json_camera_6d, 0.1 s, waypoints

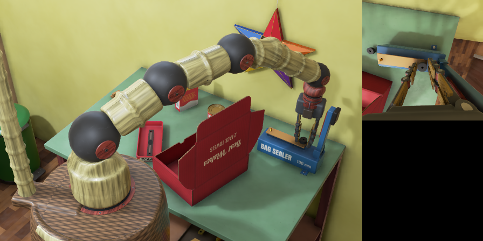R 441 64 1962, -1 77 64, 92 26 -30, 33. Base. Camera 1425, -1 -77 -64
{"arm": {"position": [0.441, 0.064, 1.962], "rotation": [0.397, -0.587, 0.705, 0.918, 0.262, -0.299], "gripper": 0.033}, "base": [0.000, 0.000, 0.000]}

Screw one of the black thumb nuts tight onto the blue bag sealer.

{"arm": {"position": [0.440, 0.063, 1.961], "rotation": [-0.195, -0.633, 0.749, 0.981, -0.119, 0.154], "gripper": 0.036}, "base": [0.000, -0.001, 0.000]}
